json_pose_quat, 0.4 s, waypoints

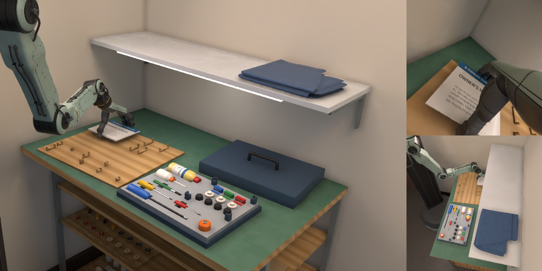R 283 596 825, 0 0 -100, 65 76 0, 115, tips 21 -25 140, 27 136 142, 5 134 144, -16 135 141. Base. Camera 467 -1253 1625, 11 91 -40, 99 -9 6
{"arm": {"position": [0.283, 0.596, 0.825], "rotation": [0.003, -0.348, -0.937, -0.001], "gripper": 0.115, "thumb": [0.021, -0.025, 0.140], "index": [0.027, 0.136, 0.142], "middle": [0.005, 0.134, 0.144], "ring": [-0.016, 0.135, 0.141]}, "base": [0.000, 0.000, 0.000]}

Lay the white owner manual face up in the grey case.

{"arm": {"position": [0.283, 0.596, 0.830], "rotation": [0.000, -0.349, -0.937, 0.001], "thumb": [0.020, -0.020, 0.142], "index": [0.027, 0.126, 0.146], "middle": [0.005, 0.130, 0.145], "ring": [-0.016, 0.131, 0.142]}}
